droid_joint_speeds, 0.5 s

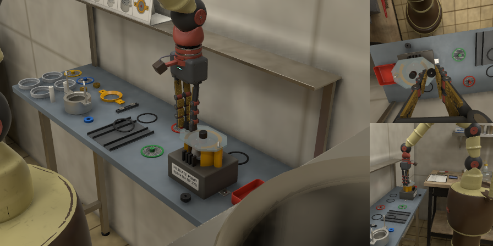R joints 19 9 31 99 0 41 7, 520 -171 150, 1 0 -100, 45 89 0, 24. Torso joints 265. Camera -467 -687 748, 78 41 -48, 47 -88 0

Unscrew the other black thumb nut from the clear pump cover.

[0.00, 0.00, 0.00, -0.01, 0.01, 0.01, -2.25, 0.89, 0.000]
